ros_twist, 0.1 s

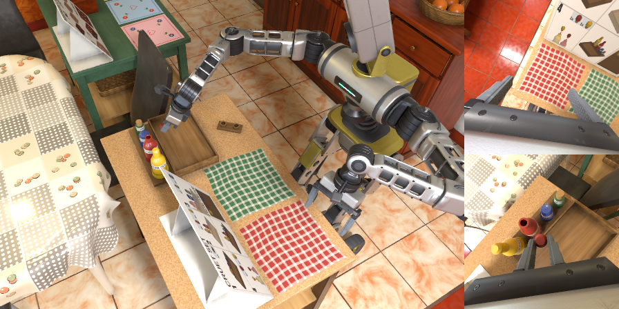R 608 -340 160, 37 -34 -87, -67 -74 0, 23. L 416 273 233, 34 5 -94, 17 -99 0, 110. Base. Camera 933 584 1181, -34 -52 -78, -84 55 0

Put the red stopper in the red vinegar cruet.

right_twist: {linear: {x: 0.163, y: -0.017, z: 0.045}, angular: {x: 0.02, y: 0.06, z: 0.38}}
right_gripper: {position: 0.014}
left_twist: {linear: {x: 0.000, y: 0.000, z: 0.000}, angular: {x: 0.00, y: 0.00, z: 0.00}}
left_gripper: {position: 0.110}
cmd_vel: {linear: {x: 0.000, y: 0.000}, angular: {z: 0.00}}
